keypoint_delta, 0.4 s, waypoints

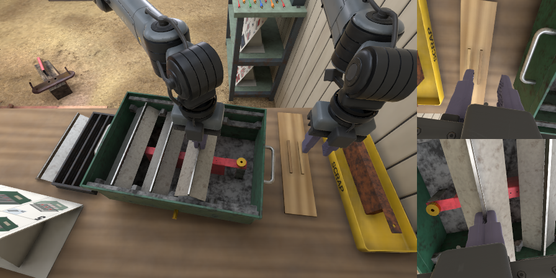R -24 428 250, -1 100 0, -98 -1 18, 4. L 238 417 228, 0 100 -1, -98 0 18, 34. Base. Camera 640, -1 86 51, 100 1 0

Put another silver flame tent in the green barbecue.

R500504505496500491504500489 L501500499499500501499500500 B500500500
